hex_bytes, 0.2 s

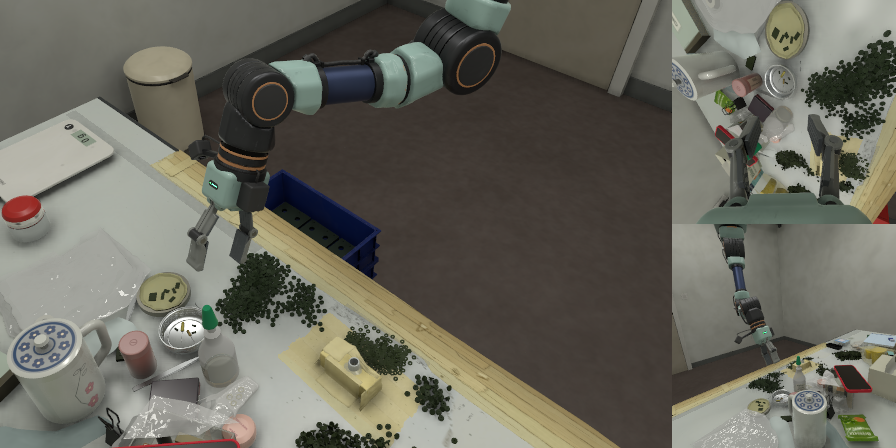R -156 606 550, -28 89 -36, 66 45 60, 60. Base. Camera 739, 1 70 71, 100 -1 0

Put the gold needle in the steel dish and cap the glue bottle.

7E382F77C8008008005EB800800800
